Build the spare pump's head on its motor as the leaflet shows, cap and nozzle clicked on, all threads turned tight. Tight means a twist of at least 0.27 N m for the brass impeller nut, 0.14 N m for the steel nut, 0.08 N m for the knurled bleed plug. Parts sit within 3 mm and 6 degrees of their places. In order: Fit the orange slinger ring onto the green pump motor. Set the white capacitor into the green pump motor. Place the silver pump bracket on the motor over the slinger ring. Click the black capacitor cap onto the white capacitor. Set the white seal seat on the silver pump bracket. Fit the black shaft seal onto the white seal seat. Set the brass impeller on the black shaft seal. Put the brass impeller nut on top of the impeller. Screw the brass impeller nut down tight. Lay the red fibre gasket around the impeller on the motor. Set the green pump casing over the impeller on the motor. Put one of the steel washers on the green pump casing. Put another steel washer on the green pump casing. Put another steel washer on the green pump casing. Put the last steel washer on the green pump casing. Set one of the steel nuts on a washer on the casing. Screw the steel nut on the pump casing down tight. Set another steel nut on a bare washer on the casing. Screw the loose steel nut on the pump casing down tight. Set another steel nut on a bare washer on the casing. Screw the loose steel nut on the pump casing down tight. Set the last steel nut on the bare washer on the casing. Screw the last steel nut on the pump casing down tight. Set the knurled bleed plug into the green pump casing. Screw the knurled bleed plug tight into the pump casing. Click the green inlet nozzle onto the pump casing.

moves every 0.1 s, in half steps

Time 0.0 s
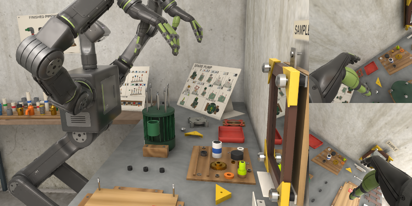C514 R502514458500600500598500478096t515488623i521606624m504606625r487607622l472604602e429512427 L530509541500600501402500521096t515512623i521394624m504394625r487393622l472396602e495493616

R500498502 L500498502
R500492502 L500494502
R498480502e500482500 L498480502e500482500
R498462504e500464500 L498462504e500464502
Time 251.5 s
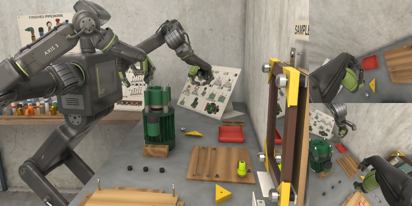C514 R486536458508597523596486524043t515518624i524575625m506576626r490540566l479539560e396531426 L543554533499599514402501483003t518467606i519441607m507456564r490458558l478459552e521499599

L392454534510492503500e444418497
L383474526510492503500e433416486
L377490521508492504500e437432477
L375500517508492504500e450454471
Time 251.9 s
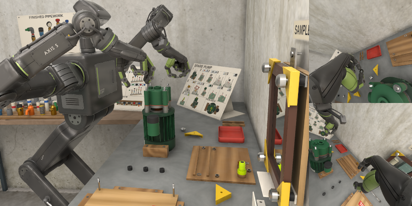C514 R485536458508597523596486524043t515518624i524575625m506576626r490540566l479539560e396531426 L519547539497598520403502477003t518467606i519441607m507456564r490458558l478459552e508482598

L381504515506494504500e460470466
L395506514506496504500
L417508513504496504500
L446514507
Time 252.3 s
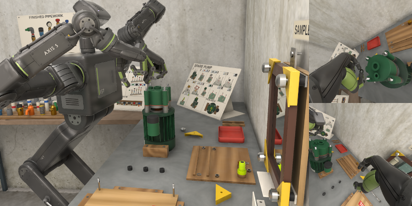C514 R485536458508597523596486524043t515518624i524575625m506576626r490540566l479539560e396531426 L497549542496597524403502474003t518467606i519441607m507456564r490458558l478459552e501477592

L474520503
L492514502
hold
hold
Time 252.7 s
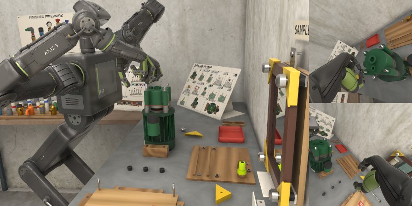C514 R485536458508597523596486524043t515518624i524575625m506576626r490540566l479539560e396531426 L494552542495597524403501474003t518467606i519441607m507456564r490458558l478459552e500477590

hold
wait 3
L500500500
hold
hold
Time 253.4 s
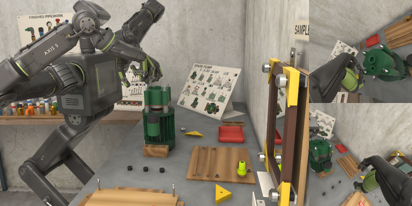C514 R485536458508597523596486524043t515518624i524575625m506576626r490540566l479539560e396531426 L494552542495597524403501474003t518467606i519441607m507456564r490458558l478459552e500477590

hold
L502502500502498500500
L502504498
L500506498
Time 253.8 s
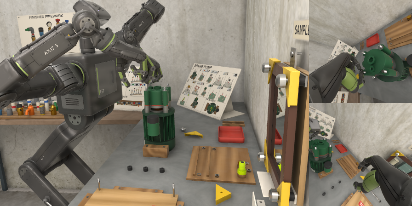C514 R485536458508597523596486524043t515518624i524575625m506576626r490540566l479539560e396531426 L494552541494597525404501473003t518467606i519441607m507456564r490458558l478459552e500477588

L500504500
L500502504
hold
L498500506
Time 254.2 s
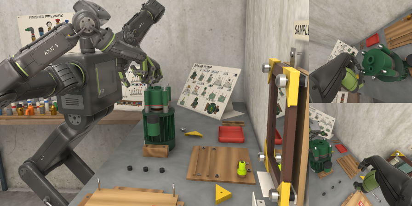C514 R485536458508597523596486524043t515518624i524575625m506576626r490540566l479539560e396531426 L494553542494597525404501473003t518467606i519441607m507456564r490458558l478459552e500478588

hold
L498500504
hold
L500500504498500500500
L500500504496500498500
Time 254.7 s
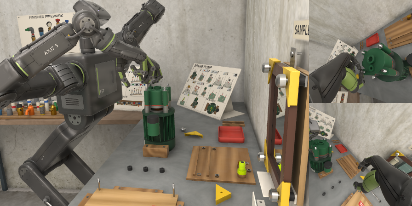C514 R485536458508597523596486524043t515518624i524575625m506576626r490540566l479539560e396531426 L494553542494597524404501473003t518467606i519441607m507456564r490458558l478459552e500477588

L498500504496500498500
Lt499497499i501505498
hold
L500500502
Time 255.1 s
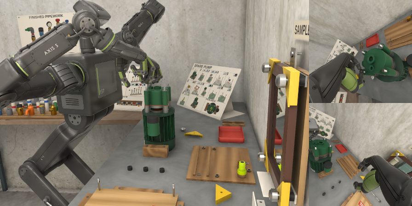C514 R485536458508597523596486524043t515518624i524575625m506576626r490540566l479539560e396531426 L494553542495597522404502473003t518467606i519441607m507456564r490458558l478459552e500477589

hold
L498500502496500500500
L496500504492502498500
L496500504490502497500
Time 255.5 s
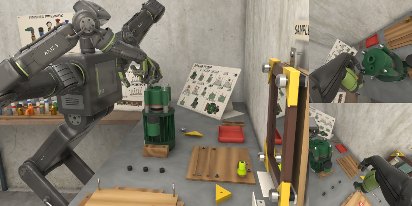C514 R485536458508597523596486524043t515518624i524575625m506576626r490540566l479539560e396531426 L494553542496598520404501474003t517467607i519442607m507456564r490458558l478459552e500477590

L498500504488500497500
hold
hold
hold
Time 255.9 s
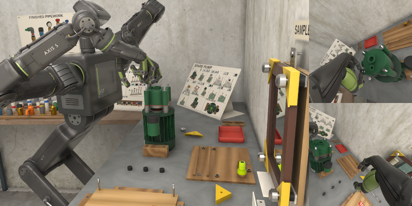C514 R485536458509597523596486524043t515518624i524575625m506576626r490540566l479539560e396531426 L493553542497599514404501474003t517467607i519443607m507456564r490458558l478459552e500477592

L500500504490500497500
L500502504482500495500
L500506504484500495500
L500510504488500497500
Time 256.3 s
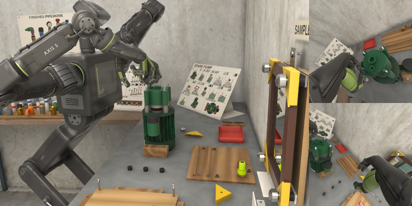C514 R485536458509597523596486524043t515518624i524575625m506576626r490540566l479539560e396531426 L494554542500600505404502474003t517467607i519443606m507456564r490458558l478459552e500476596

L500514504492500498500t501496497i500502500
L498514502
L498512502498500500500
hold
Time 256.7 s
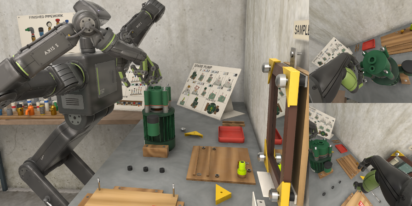C514 R485536458508597523596486524043t515518624i524575625m506576626r490540566l479539560e396531426 L494555542502600501404502473000t517465605i520445603m507456564r490458558l478459552e501476597

L496510500i499500504
hold
hold
Lt501498499
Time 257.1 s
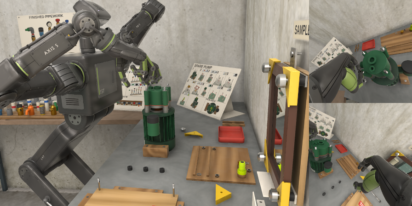C514 R485536458508597523596486524043t515518624i524575625m506576626r490540566l479539560e396531426 L494555542502600500404502473000t517465605i519445603m507456564r490458558l478459552e501476597

hold
hold
hold
hold
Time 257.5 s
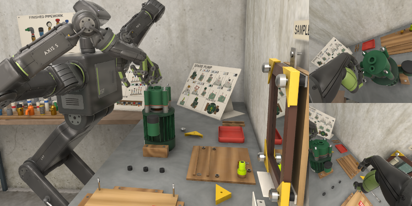C514 R485536458508597523596486524043t515518624i524575625m506576626r490540566l479539560e396531426 L494555542502600500404502473000t517465606i519445603m507456564r490458558l478459552e501476597

hold
hold
hold
hold
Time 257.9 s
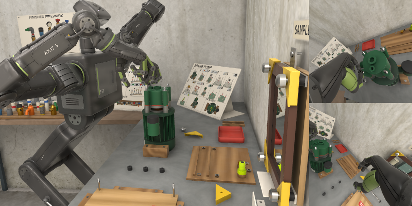C514 R485536458509597523596486524043t515518624i524575625m506576626r490540566l479539560e396531426 L494555542502600500404502473000t517465606i519445603m507456564r490458558l478459552e501476597

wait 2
L498508502
L498506502
L498504502
L498504502
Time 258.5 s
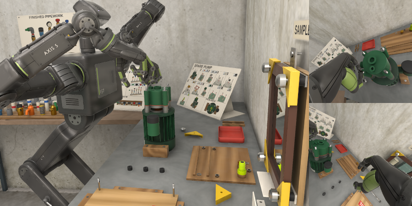C514 R485536458509597523596486524043t515518624i524575625m506576626r490540566l479539560e396531426 L494555542502600500404502473000t518465606i519445604m507456564r490458558l478459552e501476597

L498504502
L498504502t500497499i500501503
Li500501502
hold
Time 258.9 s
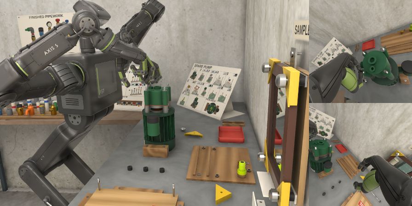C514 R485536458508597523596486524043t515518624i524575625m506576626r490540566l479539560e396531426 L494555542502600500404502473000t518465606i519446605m507456564r490458558l478459552e501476597

Li500501502
hold
hold
hold
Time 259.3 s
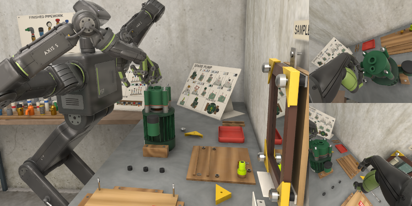C514 R485536458508597523596486524043t515518624i524575625m506576626r490540566l479539560e396531426 L494554542502600500404502473000t518465606i520446605m507456564r490458558l478459552e501476597

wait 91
L498504502
hold
L498502502
Li500502501
